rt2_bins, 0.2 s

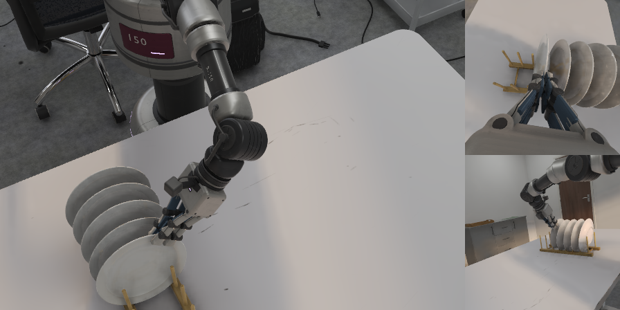R 708 275 174, 47 -45 -76, -76 -65 -8, 4. Camera 1203 591 1227, -55 -19 -81, -31 95 -2

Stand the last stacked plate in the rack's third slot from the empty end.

0 128 128 123 128 128 128 255
